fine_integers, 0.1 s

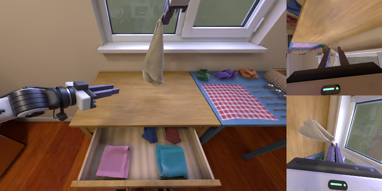R 628 -88 1227, 74 0 -67, 67 2 74, 3. L 498 137 985, 69 -59 -42, 65 76 -1, 30. Base. Head 0 45. Camera 151 0 1290, 71 0 -71, 0 -100 0
62842,-8823,122698,17085,17368,7563,316,49758,13715,98545,6995,19149,-4564,2999,0,0,0,-8,7855

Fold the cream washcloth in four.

62752,-8789,122818,17248,17294,7678,278,49771,13743,98528,6994,19149,-4565,2999,-11,-1,0,-8,7858
